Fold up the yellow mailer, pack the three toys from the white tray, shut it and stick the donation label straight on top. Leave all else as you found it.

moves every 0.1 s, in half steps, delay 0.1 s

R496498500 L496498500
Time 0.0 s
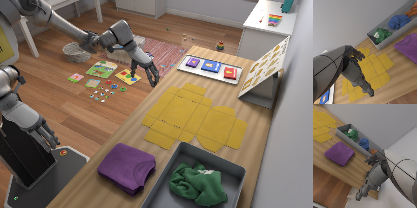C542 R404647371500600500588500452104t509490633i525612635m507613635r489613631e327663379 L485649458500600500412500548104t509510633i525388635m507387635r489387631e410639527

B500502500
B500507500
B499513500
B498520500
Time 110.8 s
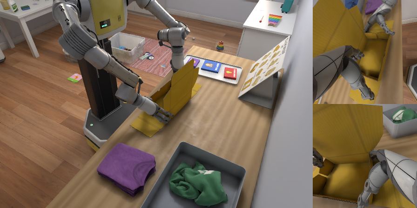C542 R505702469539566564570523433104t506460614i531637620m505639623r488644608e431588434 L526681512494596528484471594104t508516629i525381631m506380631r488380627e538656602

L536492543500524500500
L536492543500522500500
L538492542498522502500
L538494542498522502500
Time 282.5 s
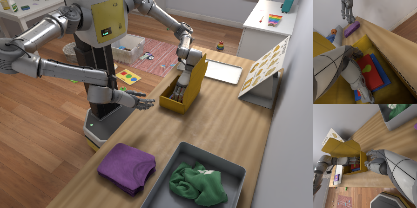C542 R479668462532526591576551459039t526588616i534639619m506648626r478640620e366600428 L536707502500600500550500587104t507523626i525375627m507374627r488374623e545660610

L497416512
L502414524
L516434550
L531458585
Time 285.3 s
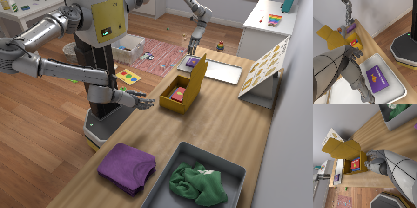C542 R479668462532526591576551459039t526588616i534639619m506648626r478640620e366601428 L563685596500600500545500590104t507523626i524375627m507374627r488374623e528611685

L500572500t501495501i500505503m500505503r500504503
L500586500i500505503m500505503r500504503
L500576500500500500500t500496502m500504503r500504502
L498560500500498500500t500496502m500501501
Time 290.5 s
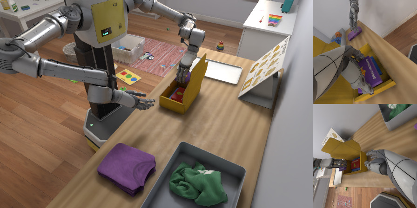C542 R479668462532526591576551459039t526588616i534639619m506648626r478640620e366600428 L538686515500600501549499587094t509506633i525396635m507396635r489396631e550650621

L480502456t498478502
Lt498478502r501504500
Lt498478502
L501500506t498478502
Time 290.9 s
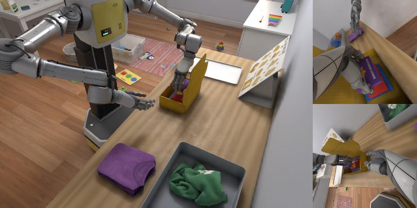C542 R479669462532526591576551459039t526588616i534639619m506648626r478640620e366600428 L533686502500600501549499587094t509506633i525396635m507396635r489396631e550652609

Lt498478502r500505501
Lt498478502
L502500502t498478502
L502500504t497478502r500504500
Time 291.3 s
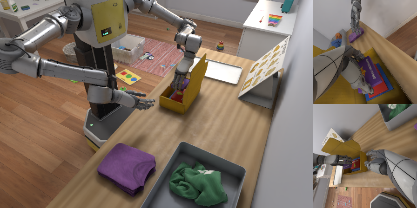C542 R479668462532526591576551459039t526588616i534639619m506648626r478640620e366600428 L533687503500600500549500587094t509506633i525396635m507396635r489396631e549652609

Lt497478502
Lt497478502
Lt497478502r500505501
L502502500t497478502
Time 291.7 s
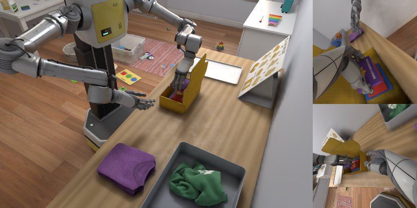C542 R479668462532526591576551459039t526588616i534639619m506648626r478640620e366600428 L534687503500600500549500587094t509506633i525396635m507396635r489396631e549652610

L508524497500502500500t497478502
L514548495t497478502i500514501r500504500
L512560497t497478502
L504556500t497478502
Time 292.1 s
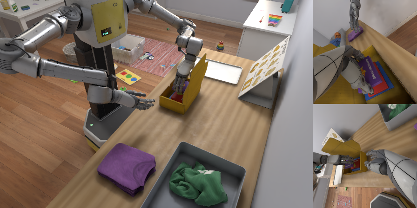C542 R479668462532526591576551459039t526588616i534639619m506648626r478640620e366600428 L535692502500600500550500587094t509506633i525396635m507396635r489396632e548654609

L500538502t497478502
L498520502t497478502r500505501
L500512502t497478502
L500512504t497478502
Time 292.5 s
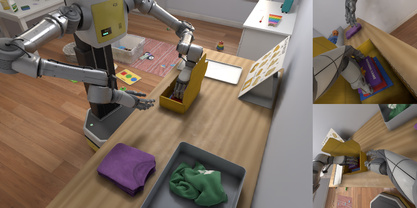C542 R479668462532526591576551459039t526588616i534639619m506648626r478640620e366600428 L536701501500600500550500587094t509506633i526397635m507396635r489396631e546658609

Lt497478502r500504500
Lt497478502
Lt496478502
Lt496478502
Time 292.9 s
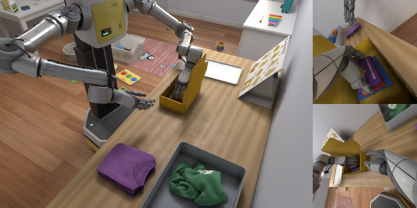C542 R479668462532526591576551459039t526588616i534639619m506648626r478640620e366600428 L536703502500600500550500587094t509507633i526397635m507396635r489396631e546658609

Lt496478502r500505501
Lt496478502
Lt496478502
L498496502t496478502r500504500
Lt496478502
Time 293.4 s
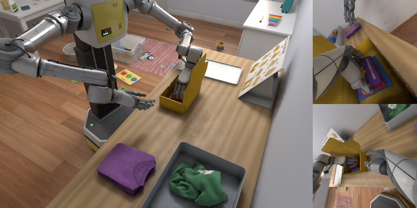C542 R479668462532526591576551459039t526588616i534639619m506648626r478640620e366600428 L536703502500600500550500587094t509507633i526397635m507396635r489396632e546658609

Lt496478502
Lt496478502
Lt496478502r500505501
Lt498489502i499506501m500503500r500502500
Lt500499500i500500501m500501500r500500499
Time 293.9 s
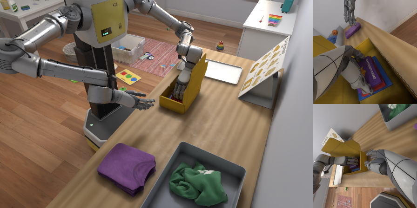C542 R479668462532526591576551459039t526588616i534639619m506648626r478640620e366600428 L536702502500600500550500587095t509507633i526397635m507396635r489396631e546658609

Lt500501500i500499500m500499500r500499500
L500498502m500499500r500499500
Lt500500501i500499500m500499500r500499501
Li500499500m500498500r500499500
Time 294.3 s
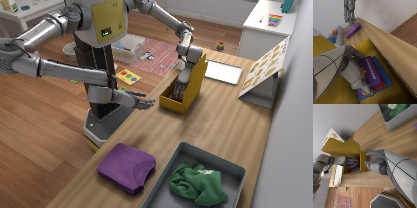C542 R479668462532526591576551459039t526588616i534639619m506648626r478640620e366600428 L536703502500600500550500587099t509510633i526395635m507394635r489394631e546658609

Lt500503499i500495500m500495500r500495500
Lt499506497i500491498m500491499r500490499
Lt499511494i500489496m500489497r500488497
Lt499505497i499493497
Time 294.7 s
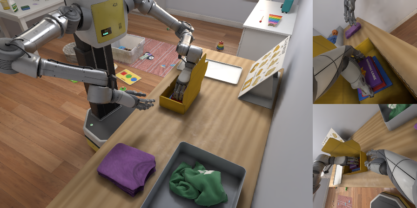C542 R479668462532526591576551459039t526588616i534639619m506648626r478640620e366600428 L536702502500600500550500587104t508513631i526388634m507388635r489387631e546658609

Lt500501499
Lt500497502
Lt500498501
hold
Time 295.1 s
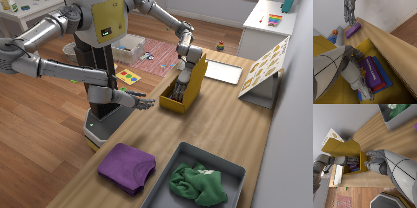C542 R479668462532526591576551459039t526588616i534639619m506648626r478640620e366600428 L536702502500600500550500587104t508516630i525382632m507382632r489381628e546658609

L498478504
L495440506
L500418520
L508422547
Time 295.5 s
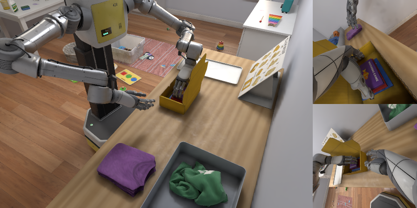C542 R479668462532526591576551459039t526588616i534639619m506648626r478640620e366600428 L536695502500600500549500587104t508516630i525382632m507382632r489381628e547656609

L521438576500500502500
L531450601
L535460605501494508500
L530466591503488514500
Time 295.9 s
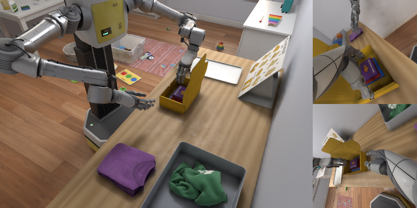C542 R479668462532526591576551459039t526588616i534639619m506648626r478640620e366600428 L541681521499600499548501588104t508516630i525382632m507382632r489381628e551646628

L522472566504478522500
L516476544507470531500
L513480529507464535500
L510480523507460537500
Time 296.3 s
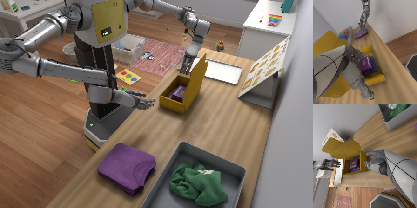C542 R479668462532526591576551459039t526588616i534639619m506648626r478640620e366600428 L544677531482598500532505595104t508516630i525383632m507382632r489381628e550643638

L506482521507458539500
L506482521507460539500
L506482521507460539500
L506482521505460539500
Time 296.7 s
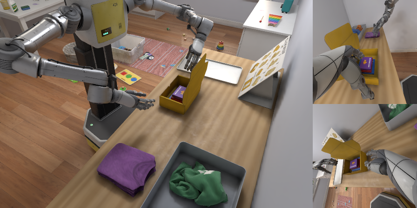C542 R479668462532526591576551459039t526588616i534639619m506648626r478640620e366600428 L545672535453588494497505600104t508516630i525383632m507382632r489381628e547642648

L506482521505458539500
L506484521507458539500
L504484522507460539500
L504484522505460539500
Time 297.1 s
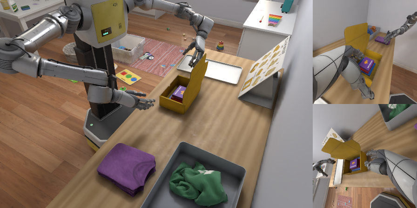C542 R479668462532526591576551459039t526588616i534639619m506648626r478640620e366600428 L545668539434573480467496594104t508516630i525383632m507382632r489381628e543641657

L502484522505460539500
L502484522505460539500
L502484522507460537500
L500484522507460537500
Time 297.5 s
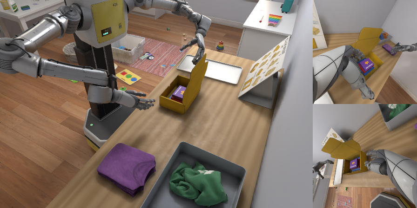C542 R479668462532526591576551459039t526588616i534639619m506648626r478640620e366601428 L546664542425554462444480580104t508516630i525383632m507382632r489381628e538637666

L500482522505460539500
L500484522505460539500
L498484522505460539500
L498484522505460539500
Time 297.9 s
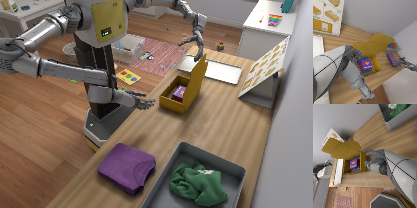C542 R479668462532526591576551459039t526588616i534639619m506648626r478640620e366601428 L546660546427535441431460561104t508516630i525383632m507382632r489381628e533631675

L496486518503468530500
L497492510503484514500
hold
hold
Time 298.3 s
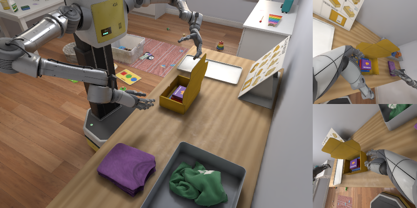C542 R479668462532526591576551459039t526588616i534639619m506648626r478640620e366601428 L546658548433527431429449549104t508516630i525383632m507382632r489381628e531627680

L498498500
hold
Lt500496502i500497499
Lt504471507i501487494m499493499r499498499
Lt510434504i503475485m499478495r498489496
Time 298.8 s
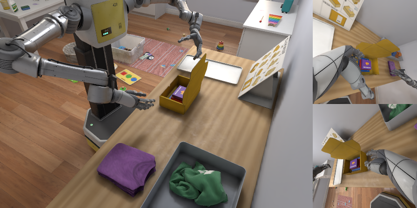C542 R479668462532526591576551459039t526588616i534639619m506648626r478640620e366601428 L546658548432527431430449550104t508515630i525382632m507382632r489381628e531627679

Lt517406486i503472480m498469491r495478491
Lt517411469i503476479m498464482r494470482
Lt512442469m499478487r494475482
Lt507470476i501493492m500488490r497486488
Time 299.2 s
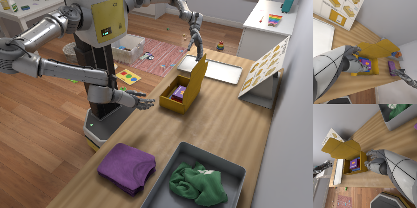C542 R479668462532526591576551459039t526588616i534639619m506648626r478640620e366601428 L546658548432527432430449550052t526415618i528349609m505344619r483354615e531627679

Lt503489490m500494494r498494494
Lt501495495
Rt500501500i500501499m500501500 Lt501497498r500498498
Rt501504497i499505496m500504497r500501499 Lr500499499
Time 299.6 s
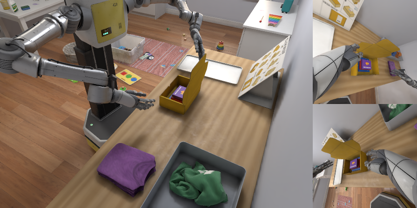C542 R479668462532526591576551459039t526588616i534639619m506648626r478640620e366601428 L546658548432527432430449550041t530397603i529345604m505335611r481344606e531627679

Rt501506495i496509492m500509493r501506496
Rt502510492i495511491m499509492r502511491
Rt503512488i496510491m499510491r503513488
Rt502510491i498508492m499508492r502510491
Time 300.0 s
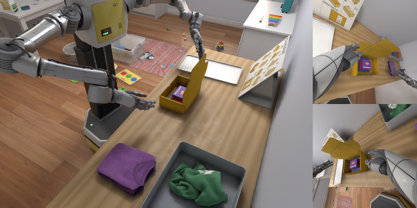C542 R479668462532526591576551459042t528595611i530649611m505657619r479648614e366601428 L546658548432527432430449550039t530395601i529345604m505334610r481344605e531627679

Rt502507493m500507492r501507493
Rm500504495
hold
B499499505
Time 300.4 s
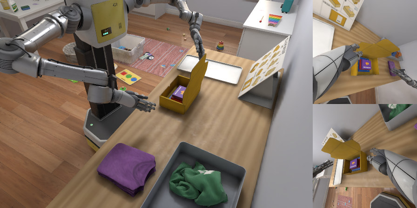C542 R479668462532526591576551459040t530604602i529655604m505665610r481656605e366601428 L546658548432527432430449550039t530395601i529345604m505334610r481344605e531627679

B496495519
B492489537
B489485550
B489485554
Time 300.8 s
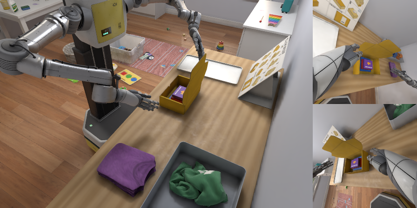C542 R485668467525526593579551465040t530605601i529655604m505665610r481657605e376600424 L545658557437527427426449544039t530395601i529345604m505334610r481344605e517627689

B490487548
B493491533
hold
hold
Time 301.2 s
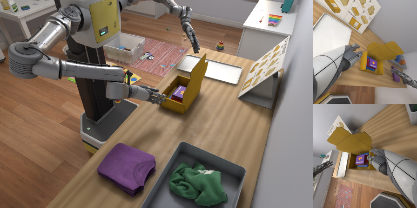C542 R491668475514526596582551474040t530604601i529655604m505665610r481657605e387601420 L541658572447527420421449535039t530395601i529345604m505334610r481344605e501627698

hold
hold
hold
hold
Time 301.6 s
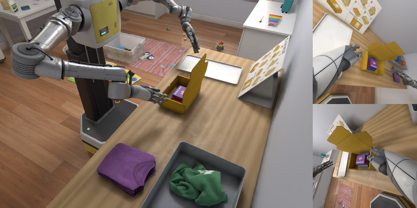C542 R492668475514526596582551474040t530604601i529655604m505665610r481657605e387601420 L541658572447527420421449535039t530395601i529345604m505334610r481344605e501627698

hold
hold
hold
hold
